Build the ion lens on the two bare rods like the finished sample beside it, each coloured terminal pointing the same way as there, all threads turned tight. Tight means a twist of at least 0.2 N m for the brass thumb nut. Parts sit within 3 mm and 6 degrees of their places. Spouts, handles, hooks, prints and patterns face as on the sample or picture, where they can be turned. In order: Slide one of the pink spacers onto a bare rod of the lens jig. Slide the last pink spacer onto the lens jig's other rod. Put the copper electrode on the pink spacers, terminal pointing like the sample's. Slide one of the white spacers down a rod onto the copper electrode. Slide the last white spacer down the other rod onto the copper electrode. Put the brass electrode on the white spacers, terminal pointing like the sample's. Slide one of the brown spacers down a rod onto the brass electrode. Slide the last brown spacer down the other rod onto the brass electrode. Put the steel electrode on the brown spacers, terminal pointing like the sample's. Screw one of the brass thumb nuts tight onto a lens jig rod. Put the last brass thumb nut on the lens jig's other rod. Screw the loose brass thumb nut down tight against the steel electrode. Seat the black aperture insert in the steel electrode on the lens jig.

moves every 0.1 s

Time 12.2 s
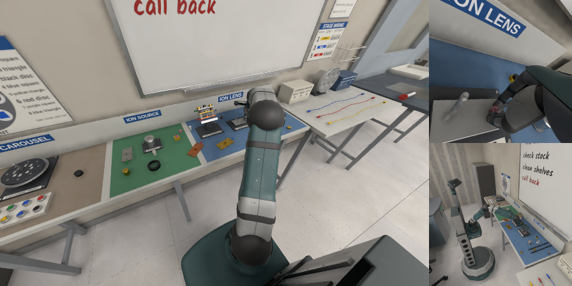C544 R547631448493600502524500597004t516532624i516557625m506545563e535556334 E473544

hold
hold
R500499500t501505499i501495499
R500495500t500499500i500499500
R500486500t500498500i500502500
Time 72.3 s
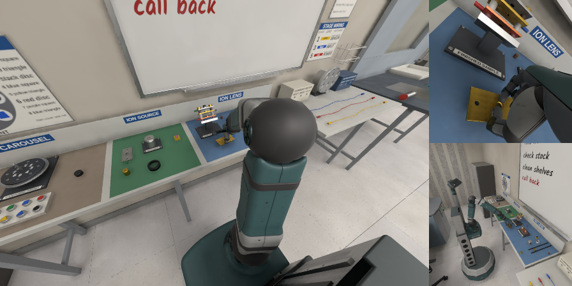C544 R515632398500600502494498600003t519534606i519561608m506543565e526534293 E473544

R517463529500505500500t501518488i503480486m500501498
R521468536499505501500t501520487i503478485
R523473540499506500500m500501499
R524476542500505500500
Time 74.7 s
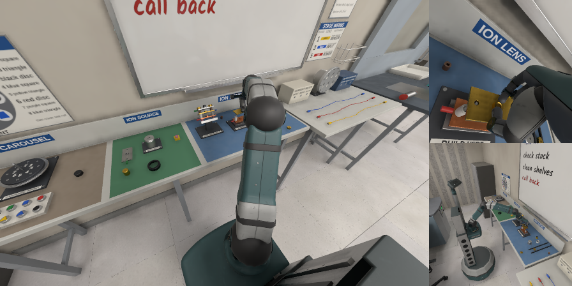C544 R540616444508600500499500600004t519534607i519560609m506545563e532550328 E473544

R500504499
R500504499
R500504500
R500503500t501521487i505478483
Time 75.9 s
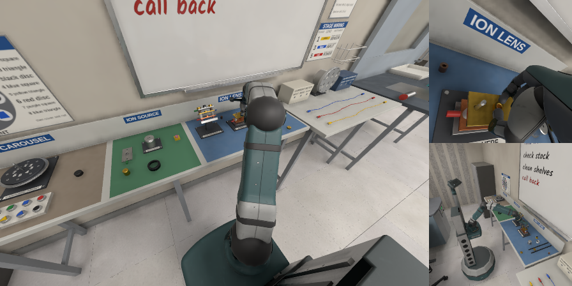C544 R540622444497600500514500599004t516533607i518560608m506545563e532550329 E473544

R501506499500503502500
R501503500
hold
hold
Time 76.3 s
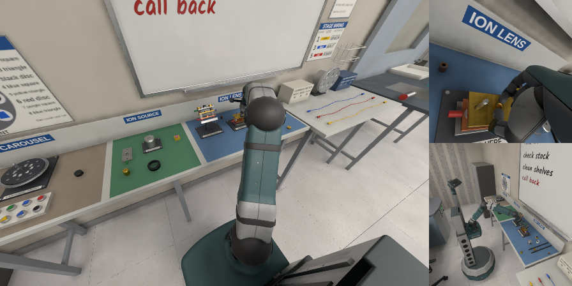C544 R539624444495600500517501599004t516533607i518560609m506545563e532551329 E473544

hold
R502499500t503518489i504480486
R502496500t501508496i502491495
R502488500t500499500i500501500
R501480500t499497501i499503500
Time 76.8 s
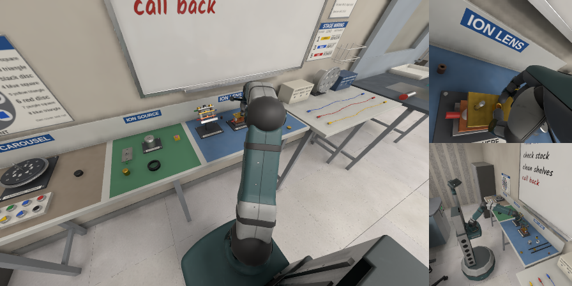C544 R540621444495600500517500599005t516533607i518560608m506545563e532550328 E473544

R500478499t500495501i499505500
R500481499t500493501i499508500m500499504
R500488500t501494500i499506499m500499506
Rt501497499m500500506
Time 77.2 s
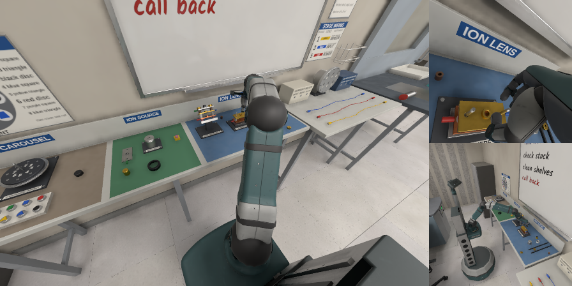C544 R540614444495600500517500599015t516526607i517568608m506544567e532549327 E473544

Rm500500506
Rm500500505
Rm500499504
Rt501497504i499503506
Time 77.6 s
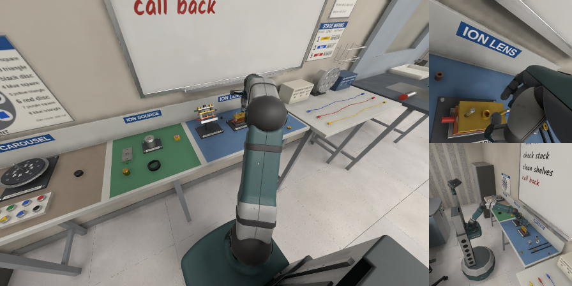C544 R540614444495600500517500599016t517526607i517569608m506544573e532549327 E473544

Rt501488513i498515515
Rt500475517i498528516m500500501
Rt500470512i499531508
Rt500474504i501519501
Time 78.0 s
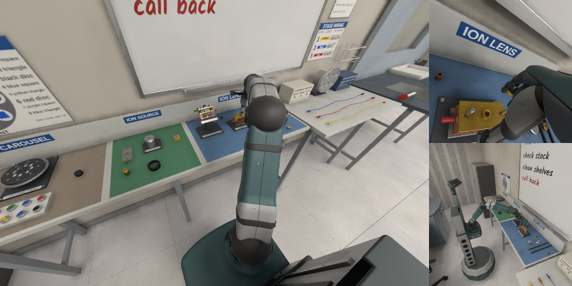C544 R540614444495600500517500599060t518497624i514602625m506543574e532549327 E473544

Rt498486499i501508499
hold
hold
R499489501500499499500t499509501i500495501
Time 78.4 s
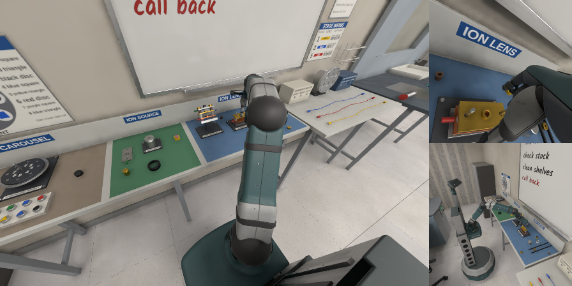C544 R540614444495600500517500599070t516489623i515604624m506543574e532549327 E473544

R494480503500497499500t500516501i500487501
R478483510500494498500t500515501i500488501
R462494518500490498500t500512500i500491499
R454508524500489497500t500511500i500491499
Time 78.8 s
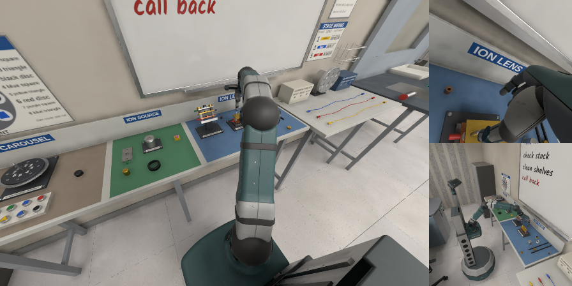C544 R529609449498600500506500600045t516507624i515589625m506543574e529551330 E473544

R452518524500488497500t500507500i500490500
R455526522500489497500t500505500i500495500
R460530518500491498500i500497500
R473528512501494499500t500513499i501488499m500500498
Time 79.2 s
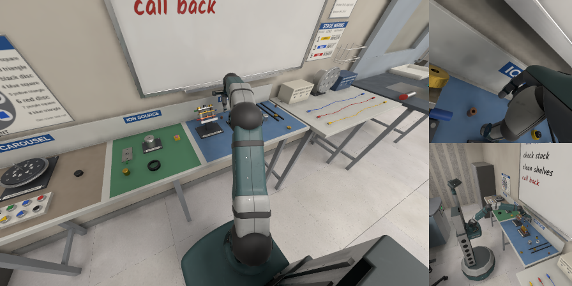C544 R513618456502600499492501600035t516513624i515582625m506543574e523561340 E473544

R485522506t500503500i500495500m500501500
R494512502t500498500i500501500m500500501
R498504500500500500500i499506500m500500501
hold
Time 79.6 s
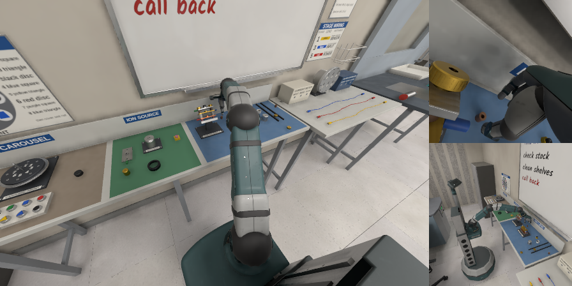C544 R509624458502600500489500599032t515514624i515580625m506544574e522563341 E473544

hold
R500505500t500506500i500495500
R500511500
R500517500i500495500
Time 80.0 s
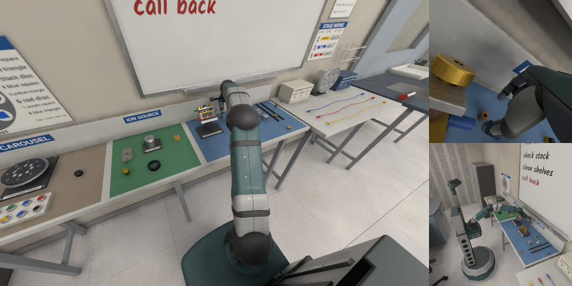C544 R509627458502600500489500599026t516518624i515576625m506544574e522563342 E473544

R500520500t500504500i500495500
R500520500t500504500
R501517500i500496500
R501511500t500504500i500496500
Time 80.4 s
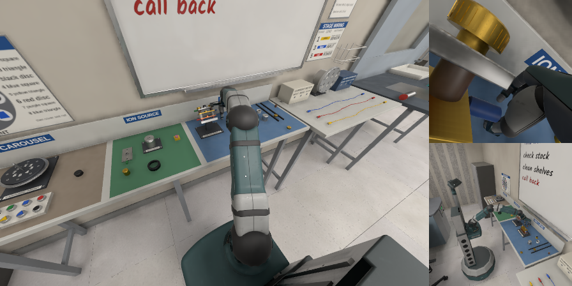C544 R509635458502600500489500599020t516522625i515572625m506543574e522564343 E473544

R500506500t500504500i500496500
R500503500t500504500i500496500
Rt500505500i500496500
Rt500505500i500496500
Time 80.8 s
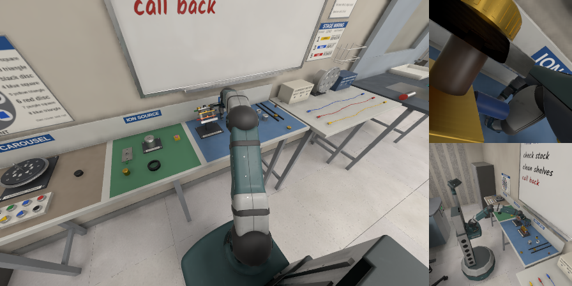C544 R509636458502600500489500599013t516527625i515567625m506543574e522565343 E473544

Rt499505500i500495500
Rt499504500i500495500
Rt499505500i500495500
Rt500505500i500495500
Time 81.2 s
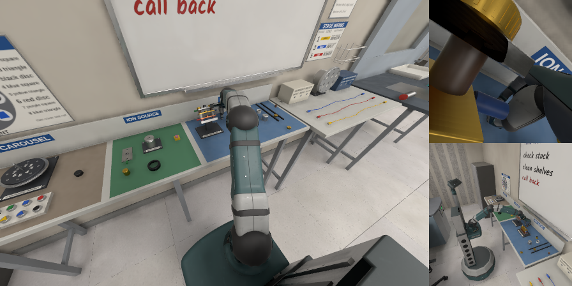C544 R509636458502600500489500599005t515533625i516562626m506543574e522565343 E473544

Rt500505500i500495500
Rt500502499i500497499
Rt501506498i501494498m500500498
Rt501510496i501491496m500500497
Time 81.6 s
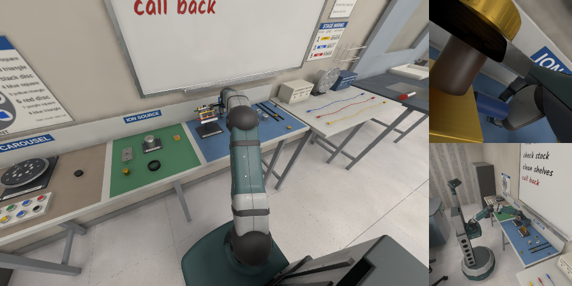C544 R509636458502600500489500599003t515534625i516560625m506544573e522565343 E473544

Rt501511497i501491497m500500497
Rt501511497i501490497m500500497
R500496500i502490497m500500497
R500490500m500500497
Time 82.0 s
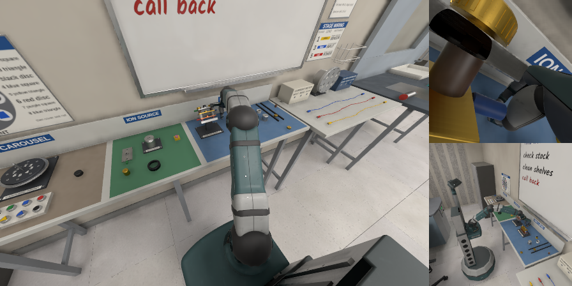C544 R509635458502600500489500599002t515535624i516560625m506544569e522565343 E473544

R502481498m500500497
R506474495500501500500
R514469487500502500500m500500497
R522467481500504500500
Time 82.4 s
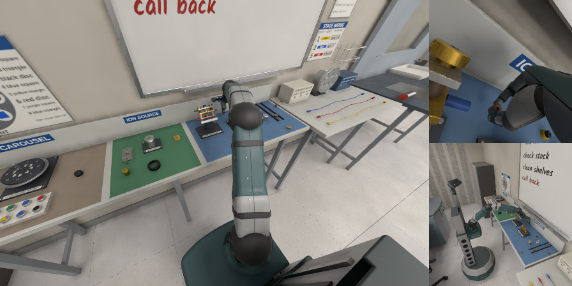C544 R514624454502600500492500600002t515535624i516560625m506544566e523560339 E473544

R528467476500505500500t502510497m500500497
R529471474500505500500
R529475475499505500500
R527478477499504500500m500501498
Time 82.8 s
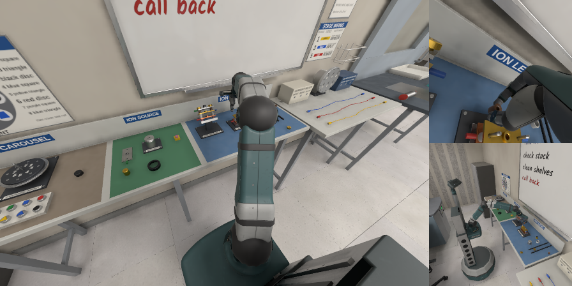C544 R526612444502600500499500600002t515535624i516560625m506544564e527550328 E473544

R522486482499503500500
R516493487500502500500
R508498494500501500500
hold
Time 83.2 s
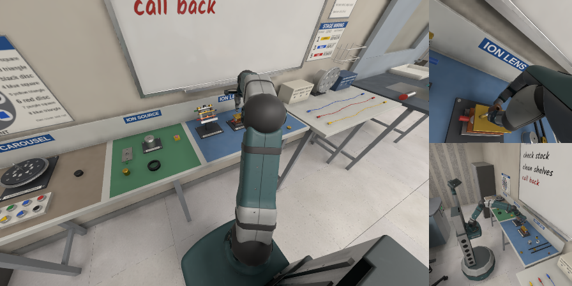C544 R531609440502600500502500600003t515535624i516560625m506545562e529546323 E473544

hold
R501503500
R501506500
R501508500
R500509500
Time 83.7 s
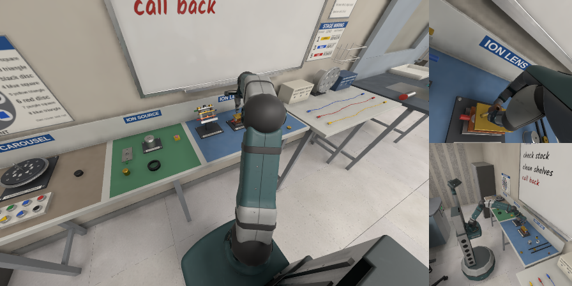C544 R531611440502600500502500600003t515535624i516560625m506545562e529546323 E473544

R500514500
R500518500
R500516500
R500512499
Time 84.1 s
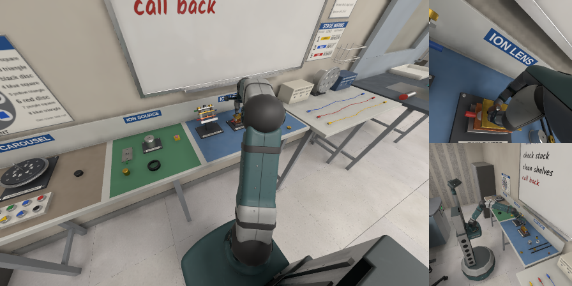C544 R531618439502600500502500600003t515535624i516560625m506545562e529547324 E473544

R500507500
R500503500
Rt503511497i501490497
hold
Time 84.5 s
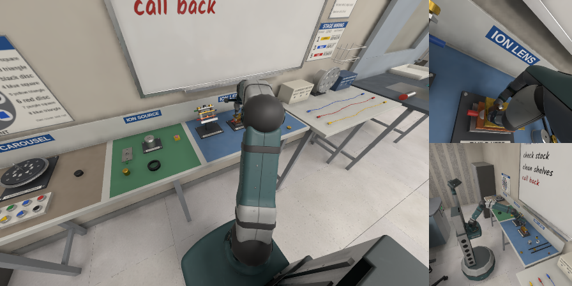C544 R531620440502600500502500600003t515535624i516560625m506545562e529547324 E473544

Rt502508498i501492498
R500499500t500503499i500497499
R500496500t499499500i500501500
R500488500t499497500i500503500
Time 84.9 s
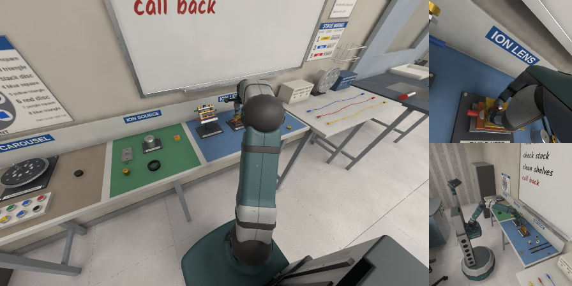C544 R531619439502600500502500600004t515534625i516560626m506545562e529547324 E473544

R500478500t500495500i500505500
R500467500t500489500i500511500m500499505
R500461500t500491500i499508500m500499504
R500465500i499504500m500498508
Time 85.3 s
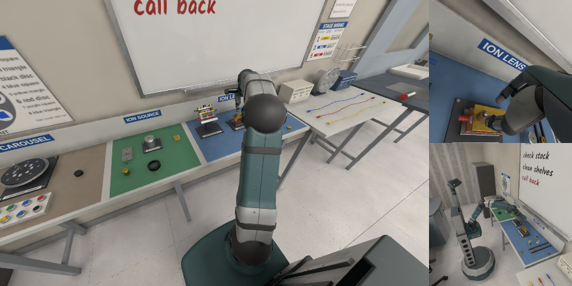C544 R531609439502600500502500600015t515526625i516568626m506544565e529546322 E473544

R500475500t500499500m500499507
R501488500m500500506
Rm500500502
R500500500m500501502
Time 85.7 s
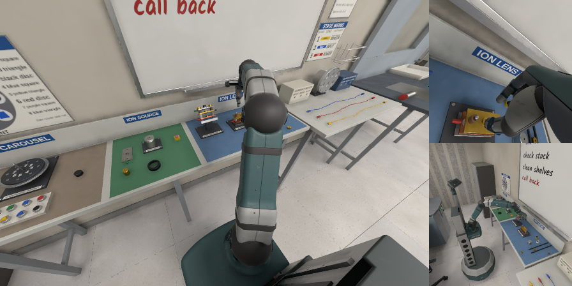C544 R531600439502600500502500600018t515524625i515571626m507543573e529546322 E473544

hold
hold
B500500494
B500500482
B500500469
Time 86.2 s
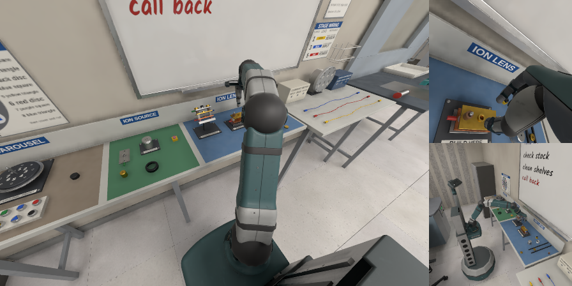C544 R531600439502600500502500600019t515524625i515570626m507544574e528545322 E473544

R502500500 B500500457
B500500447
B500500437
R501500500500501500500 B500500430
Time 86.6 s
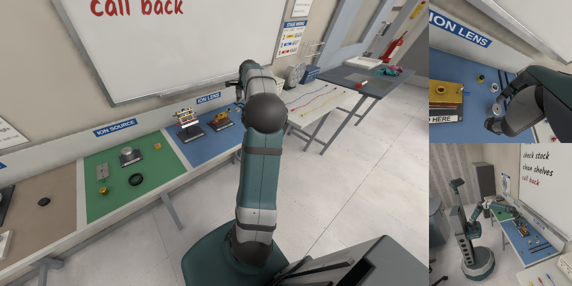C544 R532600439502600500502500600019t515524625i515570626m507544574e528545322 E473544

B500500426
R501500500500500500500 B500500423
B500500422
B500500424
